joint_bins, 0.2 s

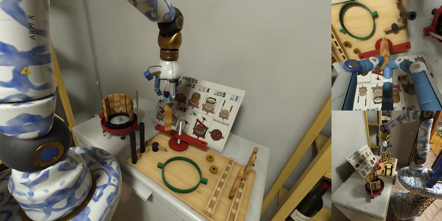R joints 1 5 -7 112 0 60 -59, 440 -52 263, 4 -1 -100, 63 78 2, 6, tips 0 -15 146, 6 6 143, -6 6 143. Torso joints 586. Base. Camera 9 -330 514, 72 48 -50, 58 -81 5

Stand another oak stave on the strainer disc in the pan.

117 122 143 129 125 132 86 0 128 128 128 128 128 128 128 128 128 128 128 128 128
